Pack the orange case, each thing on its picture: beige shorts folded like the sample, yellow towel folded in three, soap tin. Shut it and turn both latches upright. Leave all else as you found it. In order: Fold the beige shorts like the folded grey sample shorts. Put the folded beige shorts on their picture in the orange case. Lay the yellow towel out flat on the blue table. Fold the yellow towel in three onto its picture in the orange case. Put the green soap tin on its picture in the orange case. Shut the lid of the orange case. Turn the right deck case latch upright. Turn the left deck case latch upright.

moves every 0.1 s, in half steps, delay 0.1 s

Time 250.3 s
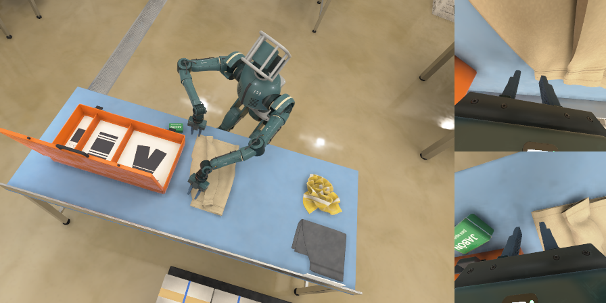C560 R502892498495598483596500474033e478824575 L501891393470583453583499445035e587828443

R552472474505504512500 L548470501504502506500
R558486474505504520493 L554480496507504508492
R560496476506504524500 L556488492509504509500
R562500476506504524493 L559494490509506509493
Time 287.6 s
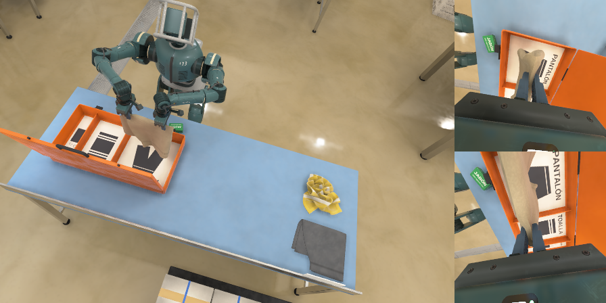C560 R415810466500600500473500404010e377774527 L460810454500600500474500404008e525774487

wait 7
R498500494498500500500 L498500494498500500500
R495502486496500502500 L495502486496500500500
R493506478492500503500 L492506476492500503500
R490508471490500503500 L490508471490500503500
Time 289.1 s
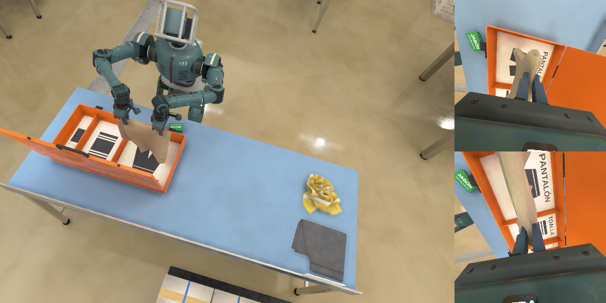C560 R411812457497600491473490404010e378776526 L456812445498599490474490404008e522776486

R485508457486500505500 L485508457484500503500
R485508459484500503500 L485508457484500503500
R483510459484498503500 L485508457484500505500e486502499
R483510459486500503500 L485510459486500505500e486502499
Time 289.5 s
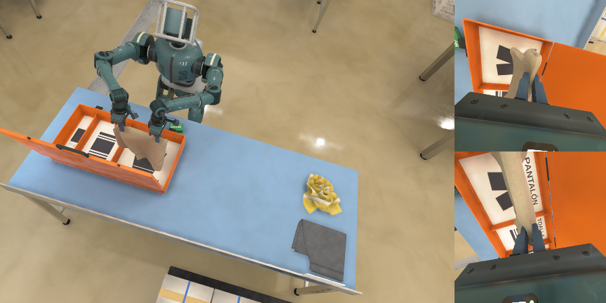C560 R408814448494598480474479406010e379777524 L453814435495598480474479406008e518778485

R487512461486500505500 L487512461486502503500
R488518465488500505500 L489518463486500503500
R490526471490500503500 L490526471488500503500
R492530474490500503500 L492530474490500503500
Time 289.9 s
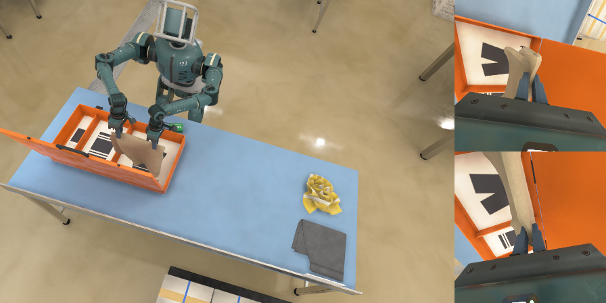C560 R405817439492595471475470408010e381780523 L450817427492595470474469408008e515779485

R492534476492500503500 L494534476492500503500
R494534476492500501500 L494536476492500503500
R495536478492500501500 L495536478492500501500
R493536478492500503500 L495534478492500501500
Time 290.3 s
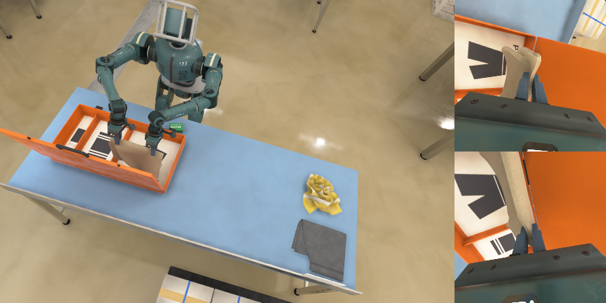C560 R403825434490593465475464410010e380784521 L448824421490593465475463410008e515784484

R493534478492500503500 L495534478492500503500
R495534478492500503500 L495536478492500503500
R497534482492500503500 L497536482490500503500e502510496
R497534488492500503500 L497534488492500503500
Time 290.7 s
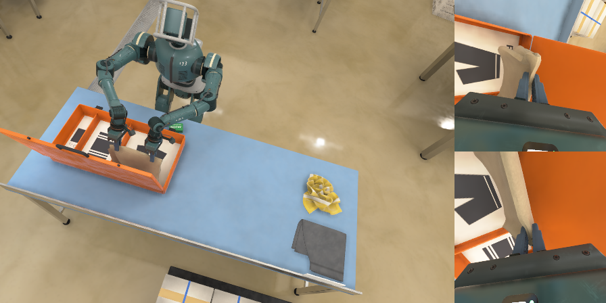C560 R402833429489591460475458413010e380788520 L447832416489591460475458413008e514788482

R500532500 L502530500
R503532512500500500500 L503530512
R505530522 L505530522
R508528528502500500500 L508528528502500498500
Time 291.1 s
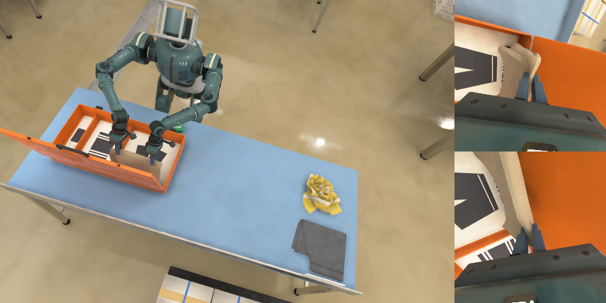C560 R402840428488589457476455414010e378791520 L447840416488589457476455414008e516790482

R508526534504500498500 L508526532504500498500
R508526534506500498500 L508526534506500500500
R508526536506500498500 L509526537506500500500
R510524535506500500500 L510522535506500498500
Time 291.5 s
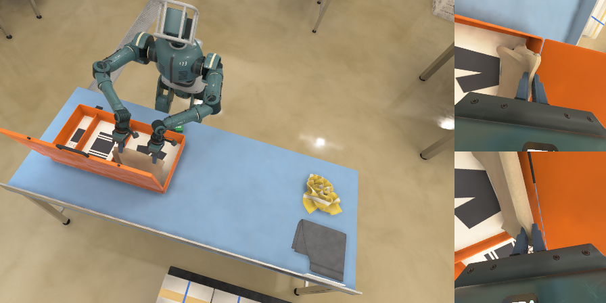C560 R404846435489591459475458413010e374792522 L448846422489591459476457413008e521792481

R508520534506500500500 L508520534506500498500
R508518530506500498500 L508518528
R505514522 L505514522504500500500
R503510514502500500500 L503510516
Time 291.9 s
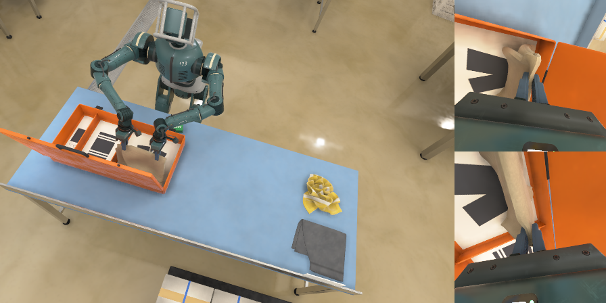C560 R406851442490592463475461411010e370793524 L450851429490592462475461411008e525793481

R503504508
R502500504502500500500
R500498500
L500500500
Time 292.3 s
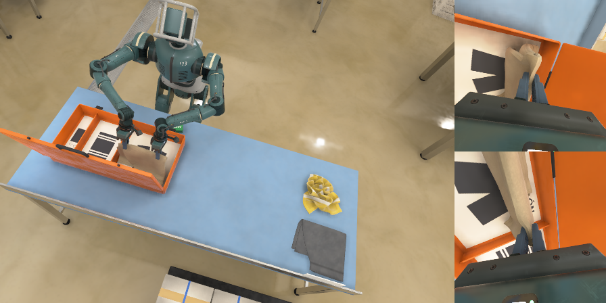C560 R406852444490593464475463411010e370794525 L451852431490593464475462411008e526793481

hold
hold
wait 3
R502500506 L502500506502500500500
R503502514502500500500e496492504 L505500514e502492500
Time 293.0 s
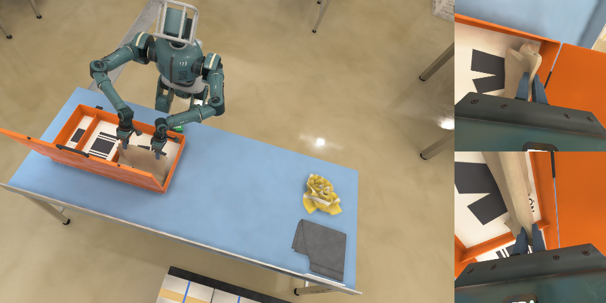C560 R406852444490593464475463411010e370794525 L451852431490593464475462411008e526793481

R505502522504500500500e494490506 L505502522504500498500e506490502
R506502526506500498500 L506502526506500498500
R506504530508498497500 L508502528506500500500
R508502530 L508502530506500500500
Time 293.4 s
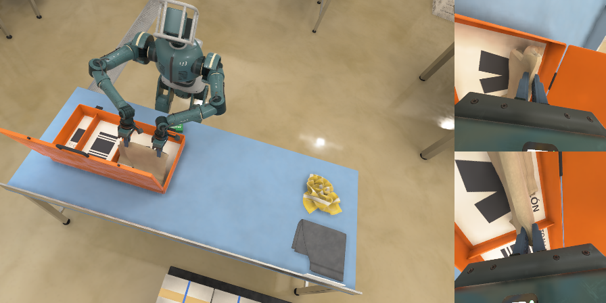C560 R408853449491594467475466409010e369792526 L452853436491594467475466409008e527792481

R508502530506500500500 L508502530506500498500
R506502530508500499500 L508502530506500498500
R506504528508500497500 L508502530508500497500
R508502528506500498500 L508502528508500497500
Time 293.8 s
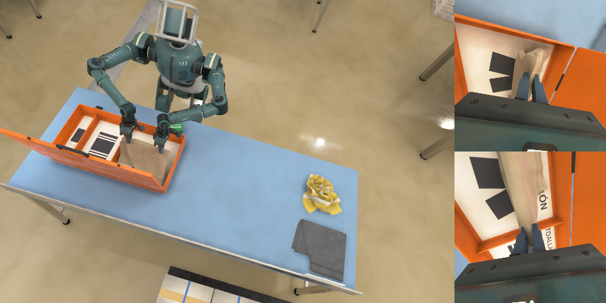C560 R409854455492596472475471408010e367792527 L454854443492596471474470408008e530792481

R508502524506500500500 L505502522
R505502516 L505502516504500500500
R503502508502500500500 L503500508
R500500504 L500500504
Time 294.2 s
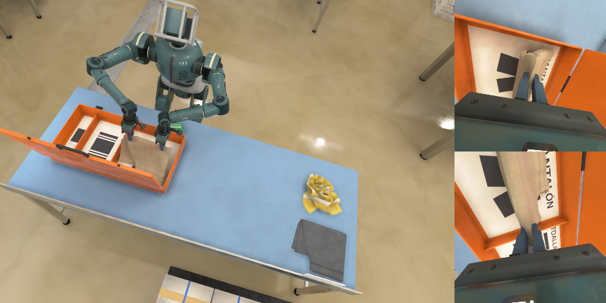C560 R411854459493597475475474407010e365792528 L456854447493597475474474407008e531792482

hold
hold
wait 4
R500504504 L502504504
R503510508502500500500 L503510510502500500500
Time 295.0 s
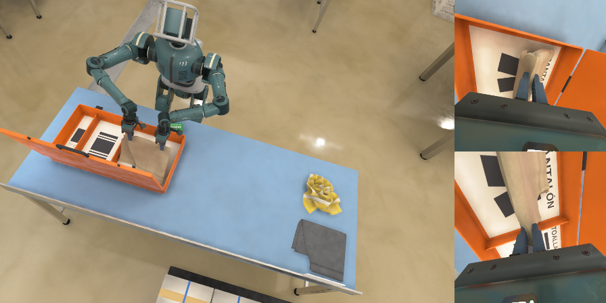C560 R411855460493597475474474407010e365792528 L456854447493597475474474407008e531792482

R505518516504500498500 L503518516504500500500
R505522520504500498500 L505522518504500500500e502502500
R506528524506500498500 L508528524504500498500
R508532528506500498500 L508530528506500498500
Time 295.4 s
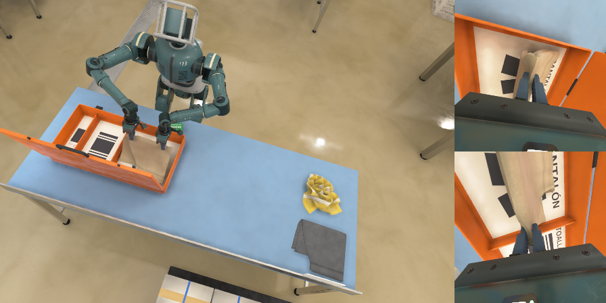C560 R412859463494597477474477406010e364793529 L457858450494597477474477406008e532793482

R508534530506500500500 L508532528508500499500
R508532528506500500500 L508534528508500499500
R508532528508500497500 L508534528506500498500
R506534526508500497500 L506534528506500498500
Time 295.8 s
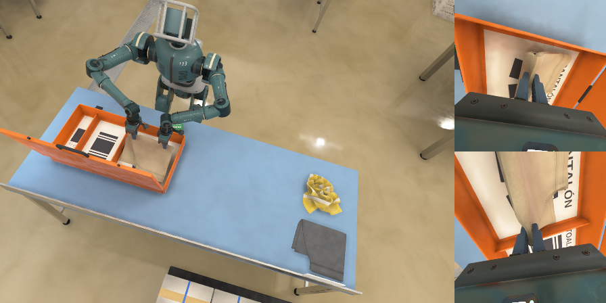C560 R413866469495598482474481405010e363796529 L458866456495598482474482405008e533796481

R506536524508500497500 L506536524508500497500
R506536524510500497500 L506536524510500497500
R506538524510500497500e504512496 L506538524510500497500
R505536522508500497500 L506538524508500499500
